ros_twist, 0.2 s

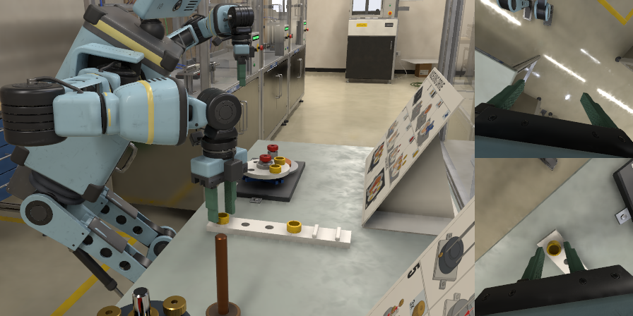R 318 -496 34, 1 0 -100, 70 72 1, 38. L 406 261 176, 0 1 -100, 0 100 1, 110. Base. Camera 310 -1318 422, 5 95 -32, 100 -5 -1

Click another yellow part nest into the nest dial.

right_twist: {linear: {x: 0.000, y: 0.000, z: -0.022}, angular: {x: 0.00, y: 0.00, z: 0.00}}
right_gripper: {position: 0.038}
left_twist: {linear: {x: 0.000, y: 0.000, z: 0.000}, angular: {x: 0.00, y: 0.00, z: 0.00}}
left_gripper: {position: 0.110}
cmd_vel: {linear: {x: 0.000, y: 0.000}, angular: {z: 0.00}}
